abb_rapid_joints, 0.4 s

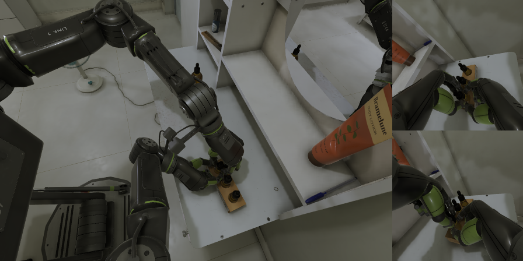R joints 86 -2 -117 92 -151 104 19, 550 17 39, 84 24 -48, 27 -96 1, 7, tips 15 33 123, 16 65 125, 7 45 62, -10 43 56, -22 41 51. L joints 96 26 -102 88 82 -46 22, 556 16 71, 0 1 -100, -71 70 0, 15, tips 16 -30 124, 24 -61 125, 6 -58 125, -10 -41 57, -22 -41 52. Torso joints 279. Base. Camera 428 -161 594, 13 50 -86, 98 -19 4
T_ROB_R: MoveAbsJ [85.7,-1.6,-117.2,91.5,-150.8,104.3,19.0], vmax, fine, tool0;
T_ROB_R: g_MoveTo 6.8;
T_ROB_R: Set_thumb [15.3,32.9,123.0];
T_ROB_R: Set_index [15.7,64.8,124.6];
T_ROB_R: Set_middle [6.7,44.7,62.3];
T_ROB_R: Set_ring [-10.0,43.1,55.8];
T_ROB_R: Set_little [-21.8,41.3,51.1];
T_ROB_L: MoveAbsJ [95.5,26.2,-101.7,87.9,81.6,-46.1,22.4], vmax, fine, tool0;
T_ROB_L: g_MoveTo 14.5;
T_ROB_L: Set_thumb [15.9,-30.0,124.2];
T_ROB_L: Set_index [23.5,-60.7,125.2];
T_ROB_L: Set_middle [5.5,-58.4,125.2];
T_ROB_L: Set_ring [-9.6,-41.3,57.0];
T_ROB_L: Set_little [-21.7,-41.2,51.6];
Set_torso [279.5];
Set_base [0.0,0.0,0.0];

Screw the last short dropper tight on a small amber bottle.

T_ROB_R: MoveAbsJ [85.5,-1.8,-117.5,91.3,-150.7,104.2,18.8], vmax, fine, tool0;
T_ROB_R: g_MoveTo 0.0;
T_ROB_R: Set_thumb [17.3,72.3,101.5];
T_ROB_R: Set_index [24.6,18.9,95.7];
T_ROB_R: Set_middle [6.7,44.8,62.2];
T_ROB_R: Set_ring [-10.3,42.5,56.0];
T_ROB_R: Set_little [-21.3,40.9,51.4];
T_ROB_L: MoveAbsJ [94.7,26.5,-101.0,87.2,83.6,-45.3,17.7], vmax, fine, tool0;
T_ROB_L: g_MoveTo 24.6;
T_ROB_L: Set_thumb [15.9,-24.8,124.3];
T_ROB_L: Set_index [23.7,-66.2,125.2];
T_ROB_L: Set_middle [5.5,-64.0,125.3];
T_ROB_L: Set_ring [-9.6,-41.3,58.0];
T_ROB_L: Set_little [-21.3,-41.0,51.8];
Set_base [0.0,0.1,0.0];
